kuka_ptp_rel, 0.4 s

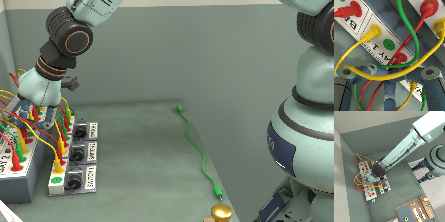R joints 0 38 92 -34 13 -72, 658 -32 102, 51 -13 -85, -17 95 -25, 1, tips 0 -9 133, 5 3 130, -8 6 133. Torso joints 273. Base. Camera 455 749 483, -14 -90 -42, -99 15 0

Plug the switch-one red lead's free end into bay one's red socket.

PTP_REL {A1 0.66, A2 0.72, A3 -3.71, A4 16.99, A5 7.34, A6 -16.68}
GRIP(0.0)
SET_thumb({thumb_x 0.0, thumb_y -1.0, thumb_z 1.0})
SET_index({index_x 0.9, index_y 0.0, index_z 0.7})
SET_middle({middle_x -1.0, middle_y 1.1, middle_z 1.3})
